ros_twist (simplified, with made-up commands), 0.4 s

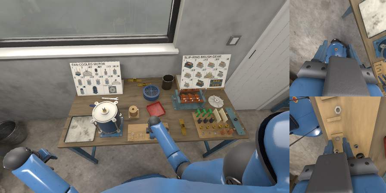R 422 -144 30, 0 1 -100, 99 -17 0, 29. L 333 442 224, 13 12 -98, 67 -75 0, 58. Base. Head -13 53. Camera 103 -16 953, 59 -13 -80, -22 -98 0

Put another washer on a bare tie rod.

right_twist: {linear: {x: -0.001, y: 0.000, z: -0.027}, angular: {x: 0.00, y: 0.00, z: 0.00}}
right_gripper: {position: 0.029}
left_twist: {linear: {x: 0.000, y: 0.000, z: 0.000}, angular: {x: 0.00, y: 0.00, z: 0.00}}
left_gripper: {position: 0.058}
cmd_vel: {linear: {x: 0.000, y: 0.000}, angular: {z: 0.000}}
head: {pan: 0.00, tilt: 0.00}
